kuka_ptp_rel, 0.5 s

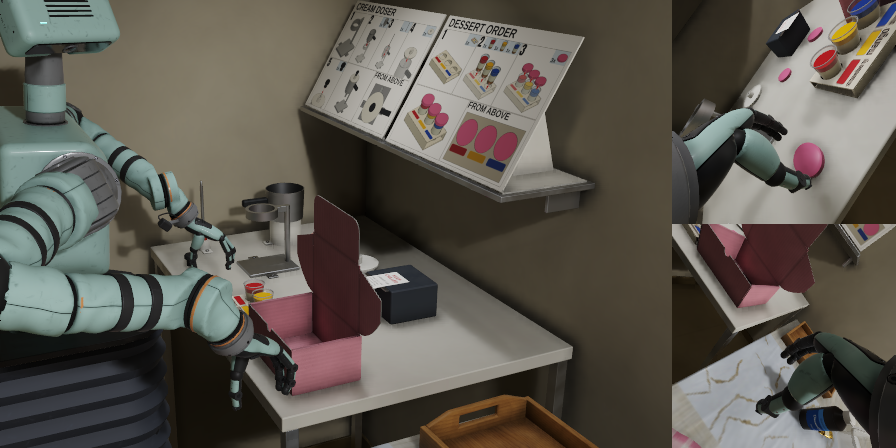R joints -65 68 39 140 78 -43 18, 222 -409 136, 0 0 -100, 97 23 0, 64, tips 12 1 105, 18 77 105, 3 77 105. L joints 27 83 -57 128 40 -50 76, 374 292 53, 0 0 -100, -97 26 0, 62, tips 12 -2 105, 18 -76 106, 4 -76 106. Torso joints 297. Base. Camera -151 -1417 765, 41 85 -33, 90 -44 1

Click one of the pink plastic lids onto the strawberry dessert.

R: PTP_REL {A1 0.03, A2 0.02, A3 -0.01, A4 0.03, A5 -0.05, A6 -0.04, A7 0.10}
R: GRIP(63.6)
L: PTP_REL {A1 -0.93, A2 -1.66, A3 -0.30, A4 -1.64, A5 -1.74, A6 0.57, A7 -0.27}
L: GRIP(58.4)
L: SET_thumb({thumb_x 0.0, thumb_y -3.1, thumb_z 0.0})
L: SET_index({index_x 0.0, index_y 1.1, index_z 0.0})
L: SET_middle({middle_x 0.0, middle_y 3.2, middle_z 0.0})
